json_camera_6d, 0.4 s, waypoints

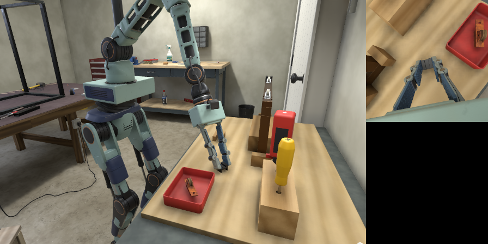R 119 120 680, 28 96 -10, -85 20 -48, 27. Camera 398, -3 -94 -35
{"arm": {"position": [0.119, 0.120, 0.680], "rotation": [0.443, -0.219, -0.869, -0.852, 0.198, -0.484], "gripper": 0.027}}

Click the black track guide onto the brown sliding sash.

{"arm": {"position": [0.155, -0.023, 0.675], "rotation": [0.163, -0.177, -0.971, -0.978, 0.097, -0.182], "gripper": 0.020}}
